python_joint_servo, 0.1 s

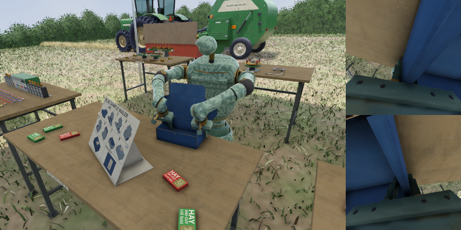R joints 115 4 -122 48 -87 114 -6, 588 -100 35, -40 -4 -91, 8 -100 1, 26. L joints 115 17 -118 65 -89 106 11, 565 136 21, -39 -2 -92, 8 -100 -1, 9. Torso joints 174. Base. Camera 1502 523 623, -77 -49 -42, -52 85 -4
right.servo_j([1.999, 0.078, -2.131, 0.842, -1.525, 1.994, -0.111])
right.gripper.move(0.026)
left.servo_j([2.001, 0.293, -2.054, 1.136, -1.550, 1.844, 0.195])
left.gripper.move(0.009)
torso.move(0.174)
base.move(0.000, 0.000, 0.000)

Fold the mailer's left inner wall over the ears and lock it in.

right.servo_j([1.990, 0.084, -2.145, 0.844, -1.533, 1.999, -0.128])
right.gripper.move(0.016)
left.servo_j([1.988, 0.264, -2.076, 1.090, -1.545, 1.889, 0.154])
left.gripper.move(0.000)
torso.move(0.173)
